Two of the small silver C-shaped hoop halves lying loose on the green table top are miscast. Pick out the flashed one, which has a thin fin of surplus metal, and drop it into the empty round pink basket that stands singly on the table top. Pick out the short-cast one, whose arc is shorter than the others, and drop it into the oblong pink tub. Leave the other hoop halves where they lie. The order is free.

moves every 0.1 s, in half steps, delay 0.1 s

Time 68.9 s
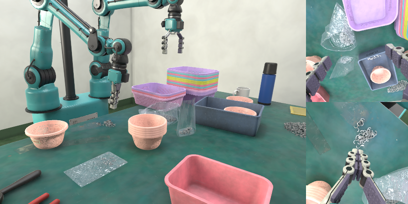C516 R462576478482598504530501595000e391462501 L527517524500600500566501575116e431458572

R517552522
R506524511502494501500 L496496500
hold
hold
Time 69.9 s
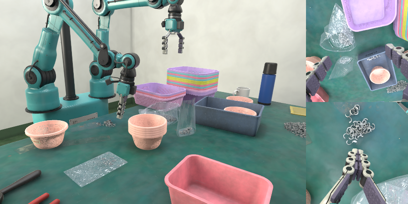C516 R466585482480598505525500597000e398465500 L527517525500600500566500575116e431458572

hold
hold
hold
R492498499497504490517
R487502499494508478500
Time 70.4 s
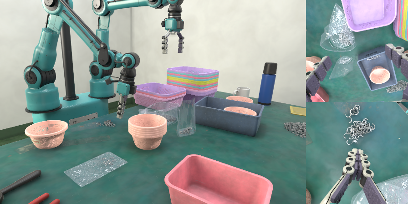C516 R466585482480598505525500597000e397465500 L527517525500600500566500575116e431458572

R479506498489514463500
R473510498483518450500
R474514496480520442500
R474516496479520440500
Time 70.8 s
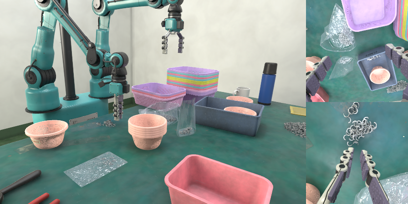C516 R463587481504600498534501594017e385460504 L527517525500600500566500575116e431458572

R480514496479518449500
R486510499483514461500
R492504499490508477500
hold
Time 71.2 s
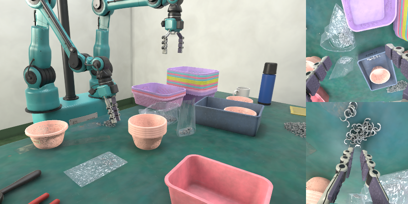C516 R460589481528595487542501591017e377459506 L527517525500600500566500575116e431458572

hold
hold
hold
R497506501
R497512501
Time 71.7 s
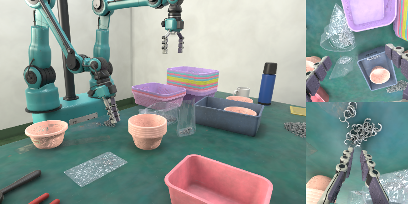C516 R460590481529595486542500591017e376459506 L527517525500600500566500575116e431458572

R497514501
R498510499
R498508499
R498506499
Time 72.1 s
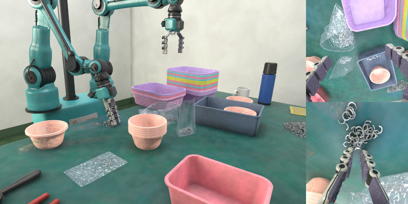C516 R460592481529595486542500591017e380459505 L527517525500600500566500575116e431458572

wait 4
R497500501
hold
R497500501500500500494
hold
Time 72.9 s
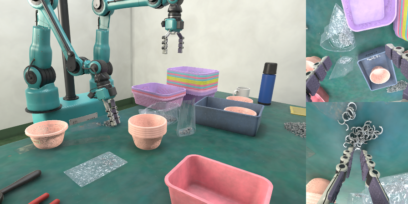C516 R460592481529595486542500591017e380459505 L527517525500600500566500575116e431458572

hold
hold
hold
hold
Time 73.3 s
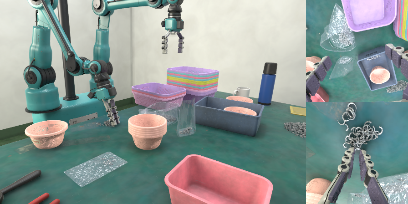C516 R460592481529595486542500591012e380459505 L527517525500600500566500575116e431458572

R500502500
R500504500
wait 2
R500502500
R500500500
hold
R500498500
R500496500
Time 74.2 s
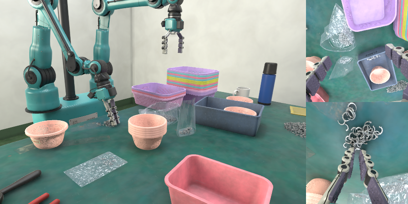C516 R460592481529595486542500591012e380459505 L527517525500600500566500575116e431458572

R500494500
R500490500
R497486501
R497476501
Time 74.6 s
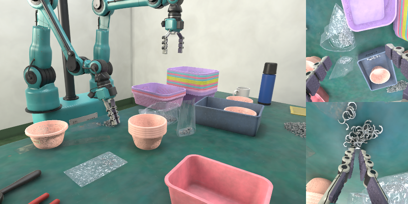C516 R460591481529595486542500591011e379459505 L527517524500600500566500575116e431458572

R497472501 L496496500
R497476501
hold
hold
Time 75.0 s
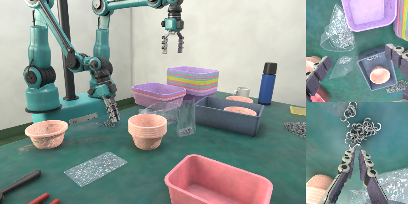C516 R460588481529595486542500591011e375458506 L527517524500600500566500575116e431458572

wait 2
R501500498500500500506
R501502498
R501506498
R500510500
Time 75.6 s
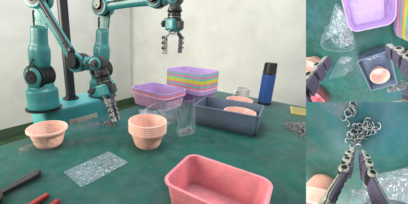C516 R460588481529595486542500591013e375458506 L527517524500600500566500575116e431458572

R498512499
R500510500
R498508499
hold
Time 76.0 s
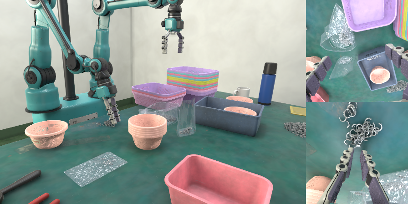C516 R460591480529595486542500591017e378459506 L527517524500600500566500575116e431458572

hold
hold
R497498501
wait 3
R497500501
R497502501
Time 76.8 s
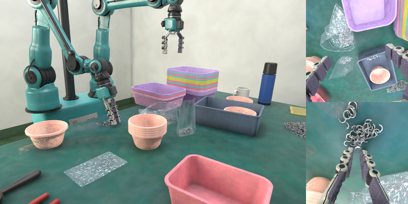C516 R460591481529595486542500591017e379459505 L527517524500600500566500575116e431458572

R497504501
hold
hold
hold
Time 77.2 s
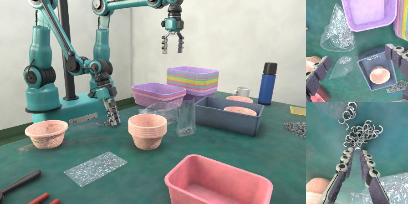C516 R460592481529595486542500591017e380459505 L527517524500600500566500575116e431458572

hold
hold
R500500500
hold
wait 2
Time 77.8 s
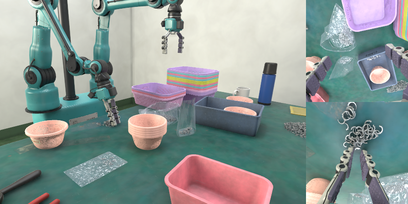C516 R460592481529595486542500591017e380459505 L527517524500600500566500575116e431458572

hold
R497498501499500497496
hold
hold
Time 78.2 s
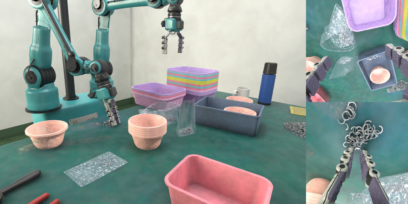C516 R460592481530594486542500591013e380459505 L527517524500600500566500575116e431458572

R498498499500500500500
hold
hold
hold
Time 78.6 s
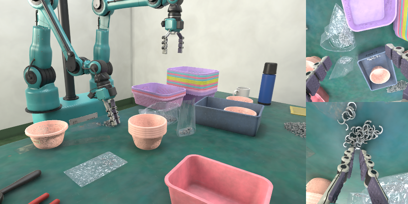C516 R460592481530595486542500591013e380459505 L527517525500600500566500575116e431458572

hold
R498500499
R498502499
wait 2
R498500499
hold
R498498499
hold
R498496499
R498494499
R499490502
R499484502
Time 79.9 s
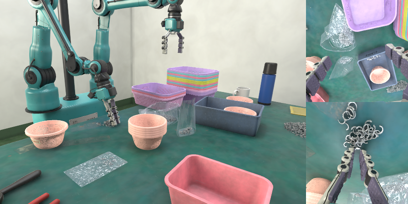C516 R460592481529595486542500591013e380459505 L527517524500600500566500575116e431458572

R497476501
R497472501
R498476499
hold
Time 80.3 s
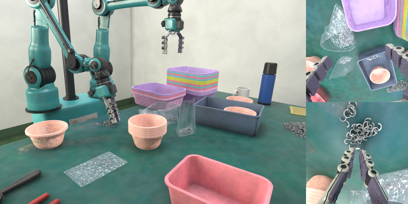C516 R460588481529595486542500591013e375458506 L527517524500600500566500575116e431458572

hold
hold
hold
R490478494501500503500
R480456486502500505500
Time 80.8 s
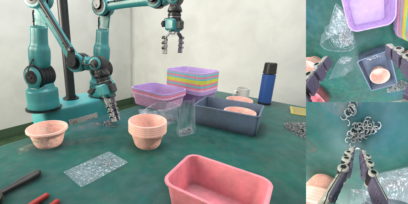C516 R460587480529595486542500591013e374458507 L527517524500600500566500575116e431458572

R462424470503500508500
R446406457506500511500
R429402440507500514500
R414414425507500516500
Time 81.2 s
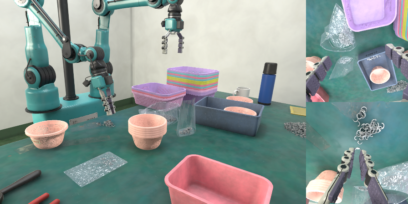C516 R453574474524597489542500591013e357458512 L527517524500600500566500575116e431458572

R401438413507500516500
R393462406506500517500
R388480402506500517500
R385490399506500517500
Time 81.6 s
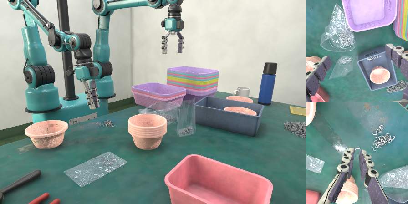C516 R439567462516598493542499591013e351459517 L527517524500600500566500575116e431458572

R385498399505500515500
R383502398504502517500
R386508401504502517500
R389512405504500517500
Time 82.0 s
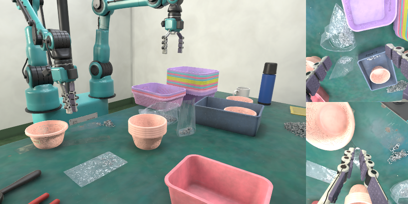C516 R419567444507600497542499591013e356458519 L527517524500600500566500575116e431458572

R407514420505500515500
R427512439
R455508463501500509500
hold
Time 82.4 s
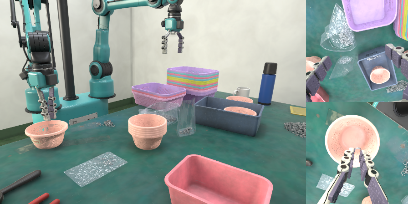C516 R407569432502600500542499591013e362458513 L527517524500600500566500575116e431458572

R490500494
hold
hold
hold
hold
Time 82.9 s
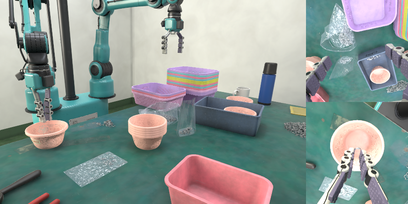C516 R405570431500600500542501591013e362458512 L527517524500600500566500575116e431458572

hold
R499498502
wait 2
R499516502
R499538502
R499568502
R500586500
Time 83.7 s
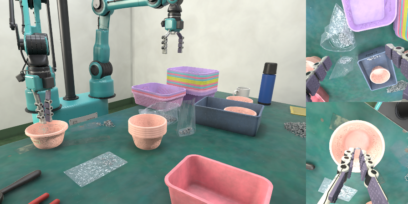C516 R405573432500600500542501591013e364458509 L527517524500600500566500575116e431458572

R499586502
R499570502
R499542502
R497520501500500500507
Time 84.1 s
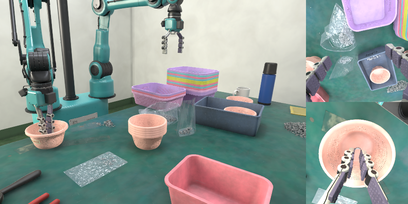C516 R406587432500600500542501591013e370459498 L527517524500600500566500575116e431458572

hold
hold
hold
R499496502
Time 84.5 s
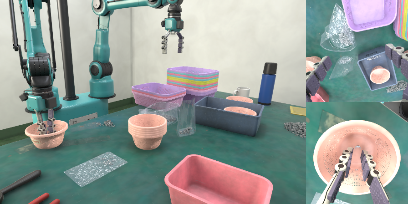C516 R406589432500600500542501591020e370459497 L527517524500600500566500575116e431458572

hold
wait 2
R500476500499492497500
R500450500498480493500
R502412505496464488500
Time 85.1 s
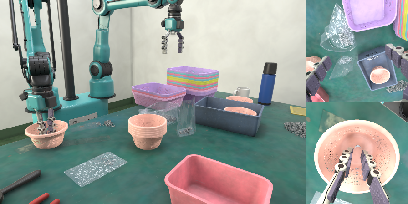C516 R406587431500600499540500592020e370459497 L527517524500600500566500575116e431458572

R507388514495450485540
R528392539497438481500
R550412569497430480500
R572446595498430478500
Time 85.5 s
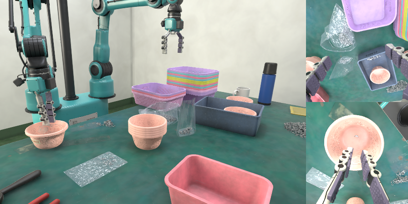C516 R409570436510599500508500600035e359458517 L527517524500600500566500575116e431458572

R583470610500434478500
R588488619502436479500
R589494622506438481500
R591498622507438481500
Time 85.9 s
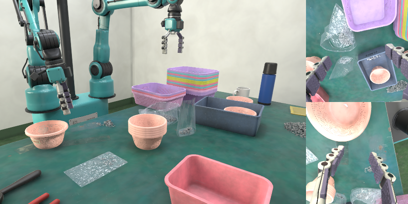C516 R423566454520598505472500596060e352460524 L527517524500600500566500575116e431458572

R589500622509438482500
R589508622512436481500
R587522618512436481500
R578550608514436482500
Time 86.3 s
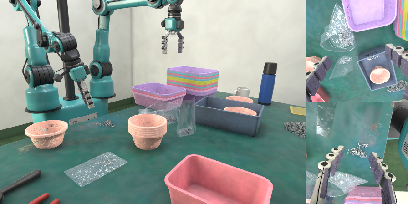C516 R438568473524595518441500581060e351459520 L527517524500600500566500575116e431458572

R566576593515436484500
R550588574516446487500
R535586553513456490500
R519574533509472495500
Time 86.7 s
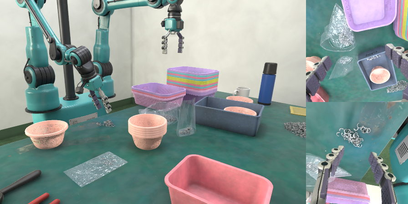C516 R447581486523592532419500559060e368458507 L527517524500600500566500575116e431458572

R508560518
R502538507503494499500
hold
R499504502
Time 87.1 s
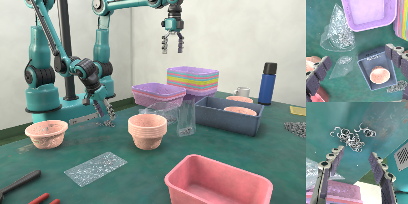C516 R448589488522591536415500553060e379459500 L527517524500600500566500575116e431458572

hold
hold
hold
R498504499
R499510497
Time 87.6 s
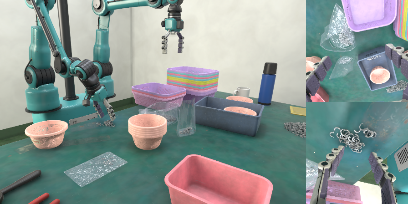C516 R449589489522591536415500553060e379459500 L527517524500600500566500575116e431458572

R499514497
R499512497
R498510499
hold
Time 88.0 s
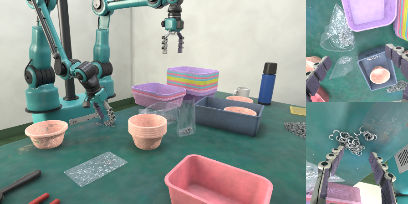C516 R449591488522591536415500553060e382460498 L527517524500600500566500575116e431458572

hold
R499500502
hold
R500500504
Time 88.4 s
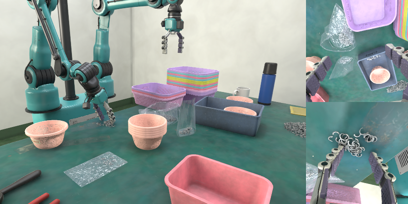C516 R449592488523591536415500553060e382460498 L527517524500600500566500575116e431458572

R500498506
R501498509
R503498510
R505500509
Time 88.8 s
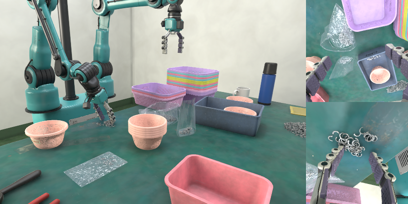C516 R449592489523591535415500553060e382460498 L527517524500600500566500575116e431458572

R508498507
R508498507
R508496507
R508498507
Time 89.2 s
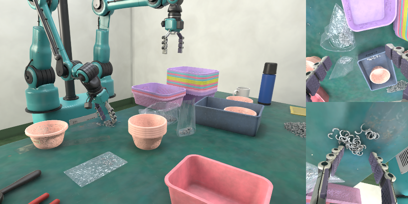C516 R450592490522591536415500553060e383460498 L527517524500600500566500575116e431458572

R510498508
R510496508
R507492505
R503486503
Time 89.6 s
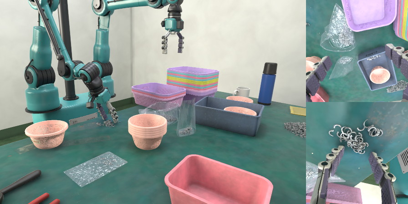C516 R452592491522591536415500553060e384461498 L527517524500600500566500575116e431458572

R499480502
R497476501
R497480501
hold
